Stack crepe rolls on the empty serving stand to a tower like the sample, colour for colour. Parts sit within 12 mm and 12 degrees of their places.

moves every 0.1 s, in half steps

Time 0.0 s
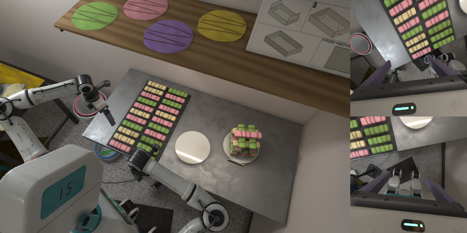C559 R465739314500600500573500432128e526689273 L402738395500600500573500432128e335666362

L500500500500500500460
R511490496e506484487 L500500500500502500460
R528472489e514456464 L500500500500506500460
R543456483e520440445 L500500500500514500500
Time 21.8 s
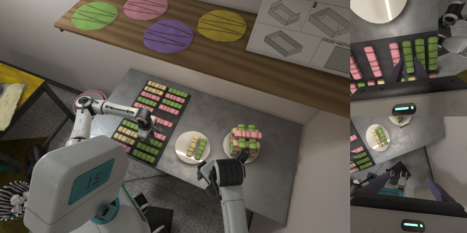C559 R527693289500600500560500420128e529653219 L457781381500600500459500409036e385719398

hold
L500516500500502500500
L500534500
L500536500
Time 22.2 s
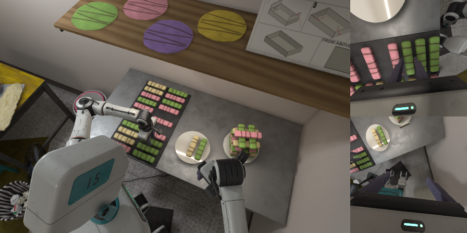C559 R527693289500600500560500420128e529653219 L457786380500600500459500409036e385720398

L500530500500500500495
L500522500
L500514500
L501506502
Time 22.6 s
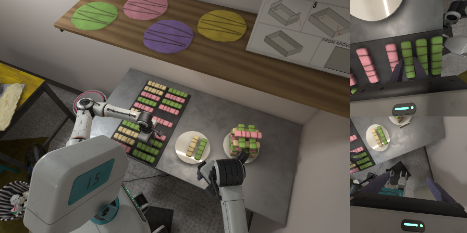C559 R527693289500600500560500420128e529653219 L457789380500600500459500409033e384721398

hold
hold
L500502500
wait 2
L500480500
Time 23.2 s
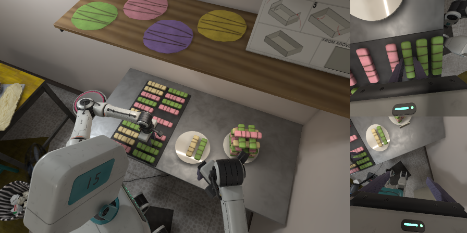C559 R527693289500600500560500420128e529653219 L457790381500600500459500409032e384722398

L502458499
L509448499
L520450498500498500500e523486507
L536462497500484500500e537492508
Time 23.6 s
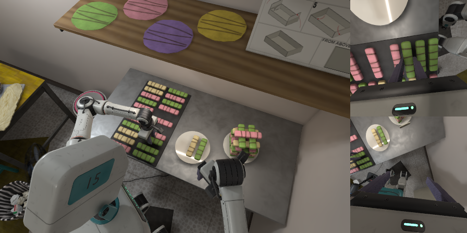C559 R527693289500600500560500420128e529653219 L459780380500600500459500409032e387719399

L547476497500468500500
L552486494500456500500
L555490495500448500500
L556492496502444499500
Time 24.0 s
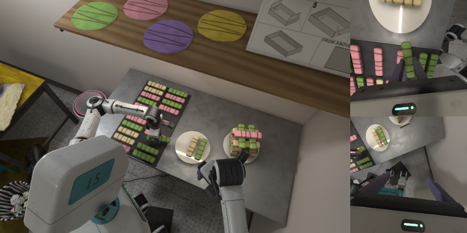C559 R527693289500600500560500420128e529653219 L471776379500600500490500401032e399720399

L555494495502444499500
L555498495500444500500
L555500495499444498500
L555500495501446497500
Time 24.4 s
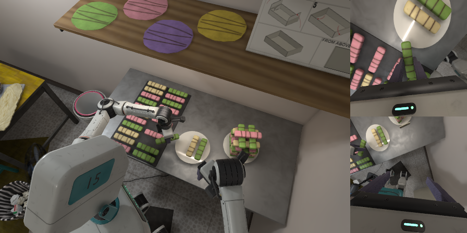C559 R528693289500600500560500420128e529653219 L481775378499600500527500404032e412723397

L555500495502446499500
L555502495500444500500
L555502495500444500500
L555502495502444499500e548498483
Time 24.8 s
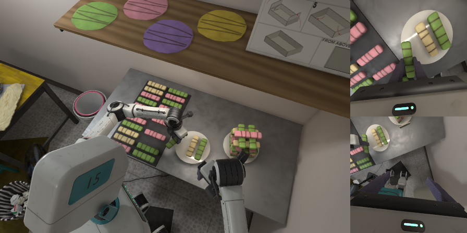C559 R528693289500600500560500420128e529653219 L495776377499600500569500427032e424724393

L552504494501446497500e545496482
L543506497499452498500
L529510499499462498500
L515516498502478499500
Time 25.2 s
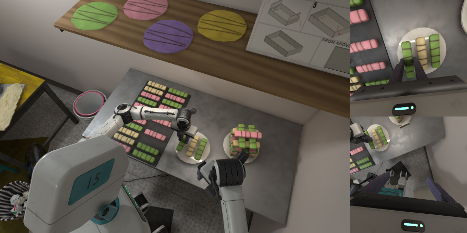C559 R528693289500600500560500420128e529653219 L505777376500600500590500457032e432724390

L504516500
L500510500
hold
hold
hold
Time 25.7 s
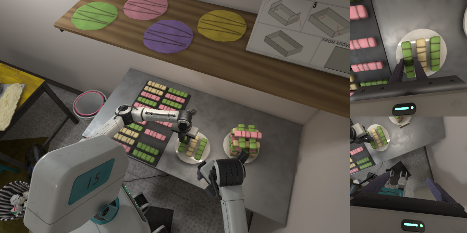C559 R528693289500600500560500420128e529653219 L505780376500600501591500460032e432725389

L500518500
L498534501
L500530500
L500514500498500501505
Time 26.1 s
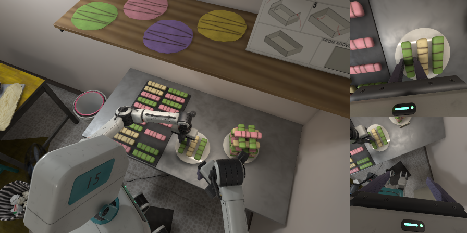C559 R528693289500600500560500420128e529653219 L505785377500600501591500460032e432728389

L499506498
L499504498
hold
L500496500
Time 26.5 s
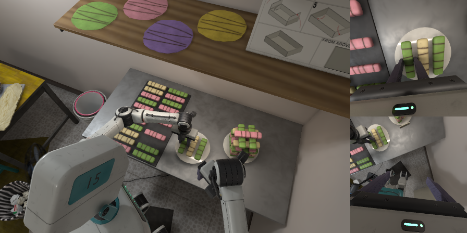C559 R528693289500600500560500420128e529653219 L505785376500600500591500460037e432728389

L500476500
L497456499
L483454499
L466464497500504500500
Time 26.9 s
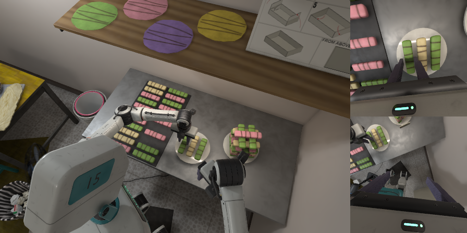C559 R528693289500600500560500420128e529653219 L505779376500600500591500459037e431725390

L452478494500516500500e461484524
L445490494500530500500e451478527
L442496493500544500500e447482525
L442500493498554501500e449490519
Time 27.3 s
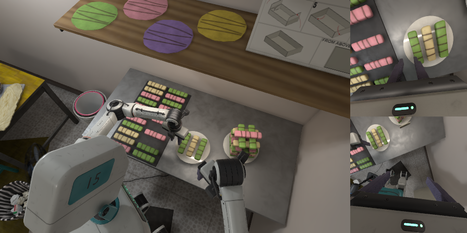C559 R527693289500600500560500420128e529653219 L492775375501600501581500441037e421722395

L439502492499556503500
L439502492501556502500
L442504493498556501500
L442504493498554501500
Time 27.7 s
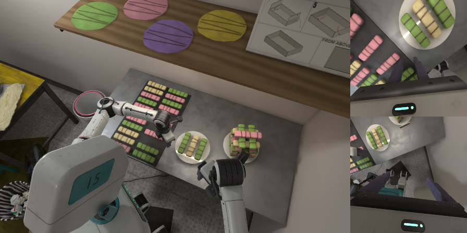C559 R528693289500600500560500420128e529653219 L480775373500600501553500415037e409721398

L442504493500554500500
L442502493501556502500
L442502493499556503500
L442504493498556501500
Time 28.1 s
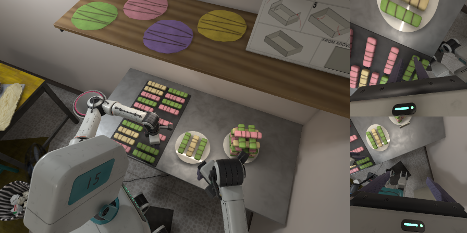C559 R528693289500600500560500420128e529653219 L466776371500600500507500400037e397719399

L442506493500556500500
L445506494500554500500
L457508495498548501500
L470510497499538503500
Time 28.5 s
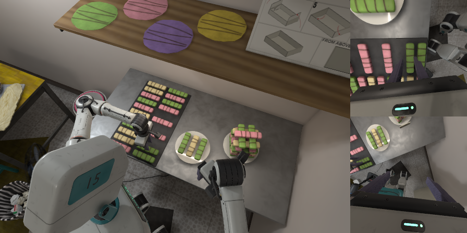C559 R527693289500600500560500420128e529653219 L454777370501600500467500406037e385717399

L485516498501522502500
L496518500
L498512501
L500504500
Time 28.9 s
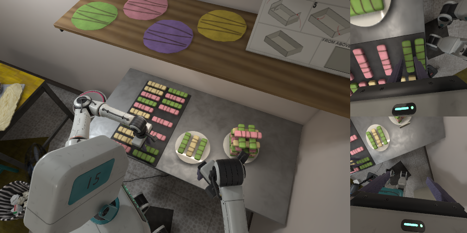C559 R528693289500600500560500420128e529653219 L452781370500600500458500409037e383717398

hold
hold
L501518502
L501534502
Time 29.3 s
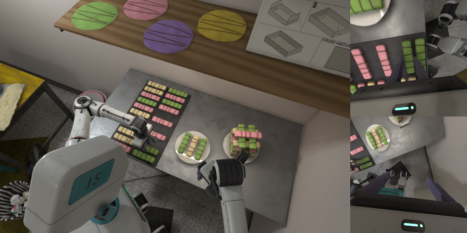C559 R527693289500600500560500420128e529653219 L452783370500600500458500409037e383718398

L500536500
L500530500500498500495
L500524500
L500516500
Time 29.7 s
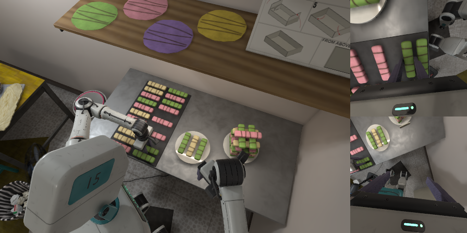C559 R527693289500600500560500420128e529653219 L452789370499600500459500409037e383720398

hold
L500502500
hold
hold
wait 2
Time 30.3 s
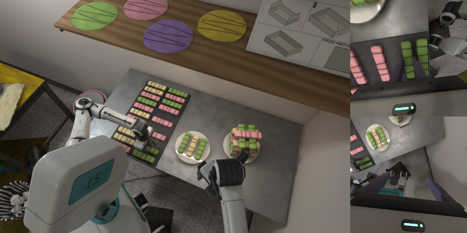C559 R527693289500600500560500420128e529653219 L452790370500600500459500409032e383721398

L500476500e500484504
L505450501
L531438500
L558440500
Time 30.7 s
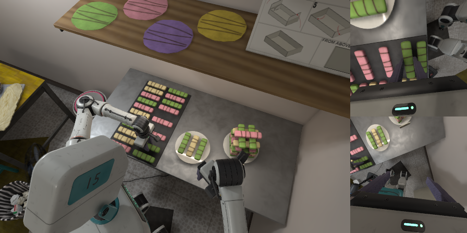C559 R527693289500600500560500420128e529653219 L455781370500600500459500409032e386718399

L584454500
L599470501
L604482502
L606490501
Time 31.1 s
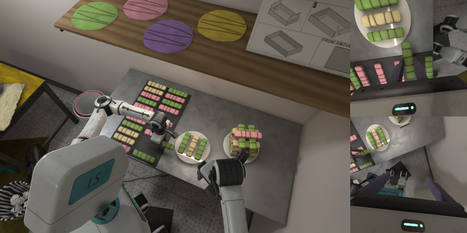C559 R528693289500600500560500420128e529653219 L476774370499600500459499409032e408719399

L608496500
L607498503501500497500
L603502503
L598502504
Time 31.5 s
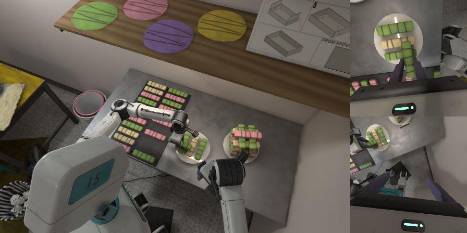C559 R528693289500600500560500420128e529653219 L502773371499600499459499409032e429719393

L585504502e571484466
L571504501
L550506502
L533510504
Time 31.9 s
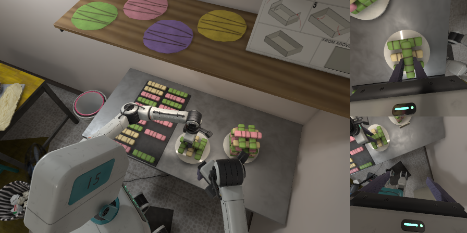C559 R528693289500600500560500420128e529653219 L515774371499600499459499409032e442716386

L516516504
L504518502
L500512500
hold
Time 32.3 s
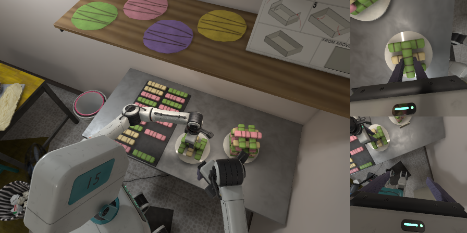C559 R527693289500600500560500420128e529653219 L517777371500600500459500409032e443718385

hold
L500510500
L498520501
L498518501
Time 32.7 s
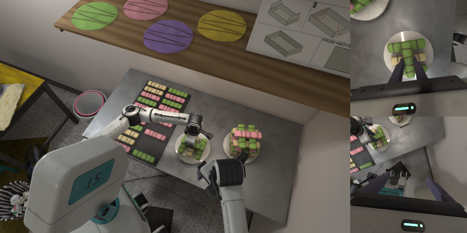C559 R528693289500600500560500420128e529653219 L516780371500600500459500409032e443719385

L500508500500500500504
L500502500
hold
hold
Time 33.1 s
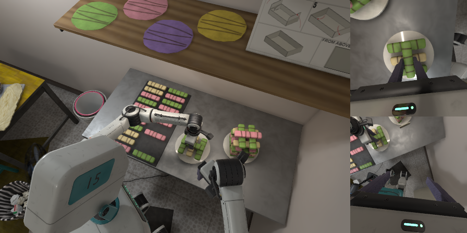C559 R528693289500600500560500420128e529653219 L517780371500600500459500409036e443719385

hold
hold
L500496500
L500476500
L494454501
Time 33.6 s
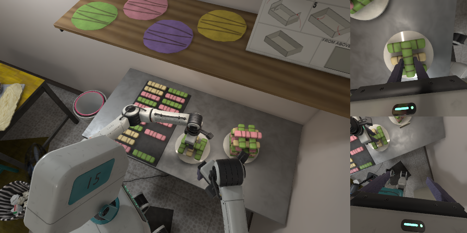C559 R528693289500600500560500420128e529653219 L517778371500600500459500409036e443718385

L470450511
L441460522
L423476530
L413490534
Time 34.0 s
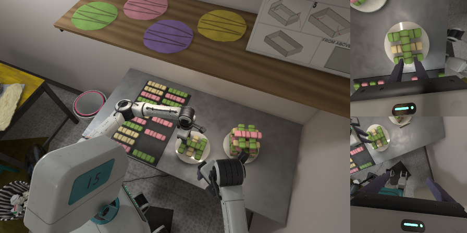C559 R528693289500600500560500420128e529653219 L508770375501600500459501409036e433716392

L412496532
L412500532e414496531
L412502532
L412504532
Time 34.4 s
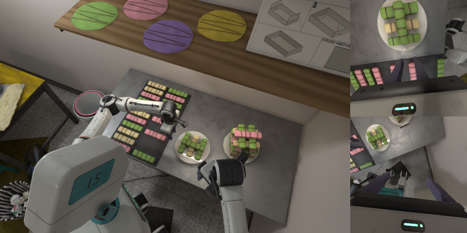C559 R528693289500600500560500420128e529653219 L486769383501600500459501409036e413716399

L415514533
L418522531
L431528525
L445532521
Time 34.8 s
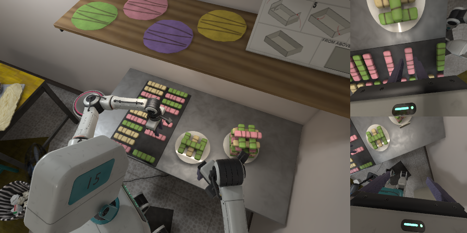C559 R527693289500600500560500420128e529653219 L468773389501600500459500409036e394716400

L463530516
L479524508
L490520503
L497518502
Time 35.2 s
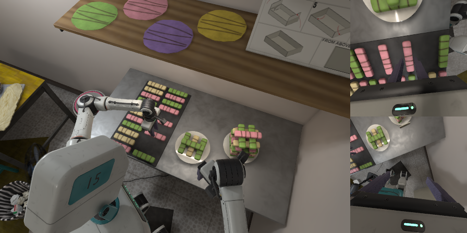C559 R528693289500600500560500420128e529653219 L462779391500600500459500409036e387717399

L500512500
hold
hold
hold
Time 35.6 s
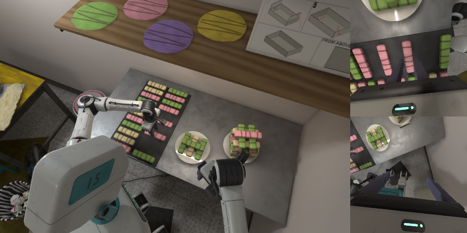C559 R528693289500600500560500420128e529653219 L462781391500600500459500409036e388717399

L500518500
L500536500500502500500
L500538500
L501530502500500500495
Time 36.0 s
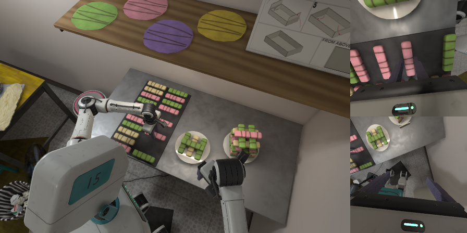C559 R527693289500600500560500420128e529653219 L462787392500600500458500409036e388719399

L500522500
L499516498
L500508500
hold
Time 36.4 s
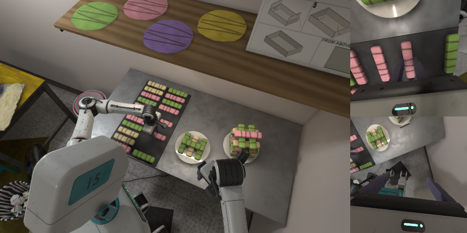C559 R527693289500600500560500420128e529653219 L462790391500600500459500409032e388720399

hold
hold
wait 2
L498476501
L503450501
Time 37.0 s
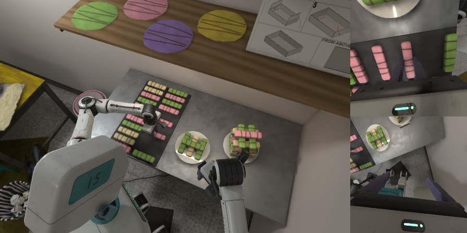C559 R528693289500600500560500420128e529653219 L462786392500600500458500409031e387720399

L524432497e523478507
L546428491
L570440488
L588458487
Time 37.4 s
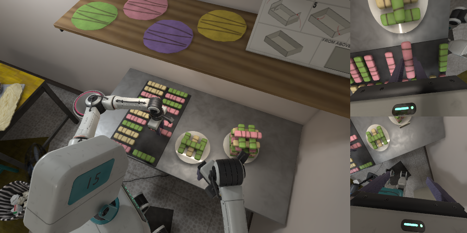C559 R527693289500600500560500420128e529653219 L472774390500600500458500409031e398716400

L598476485
L600488484
L600496484
L601500486
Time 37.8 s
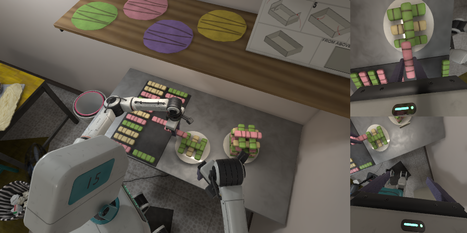C559 R528693289500600500560500420128e529653219 L493770387499600499459499409031e421716396

L601502486
L595504487
L582504488502498496500
L569506491
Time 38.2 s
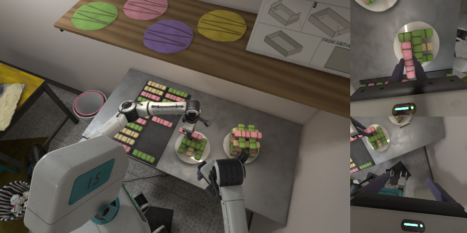C559 R528693289500600500560500420128e529653219 L516771383499600500459500409031e440715388

L550508493
L531510497
L516514500
L504516500
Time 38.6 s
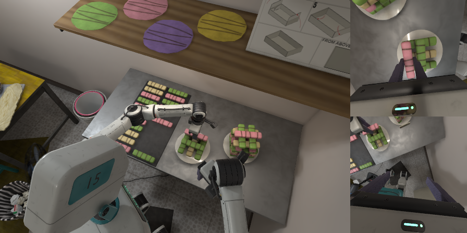C559 R528693289500600500560500420128e529653219 L522774382500600500459500409031e447714382

L500512500
hold
hold
L500518500
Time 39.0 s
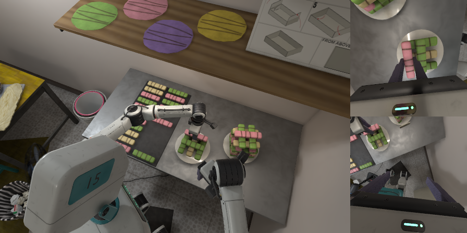C559 R528693289500600500560500420128e529653219 L522775382501600500459501409031e447715383

L500534500e500508500
L500528500
L501514502500500500505
hold
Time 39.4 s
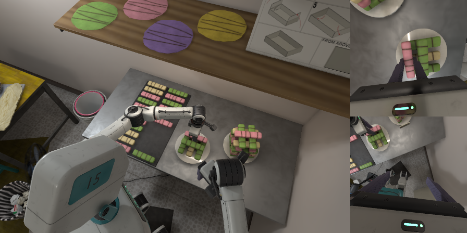C559 R528693289500600500560500420128e529653219 L522780383500600500459500409033e447717382

hold
hold
L500496500
L500474500
